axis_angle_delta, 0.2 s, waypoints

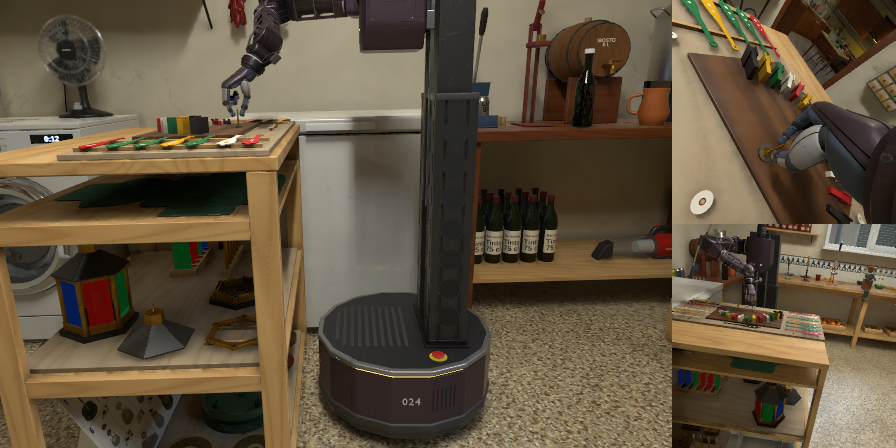R 445 71 891, 0 1 -100, 88 47 1, 3, tips 13 28 104, 13 51 105, 5 37 63, -8 34 55, -18 33 50. Base. Camera 141 1358 944, 4 -96 -27, -100 -4 -2

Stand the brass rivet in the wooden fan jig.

position: 0.0 0.0 -0.4; gripper: 0.8; thumb: 0.0 -0.2 0.1; index: 0.0 0.3 0.1; middle: 0.0 0.0 0.0; ring: 0.0 0.0 0.0; little: 0.0 0.0 0.0
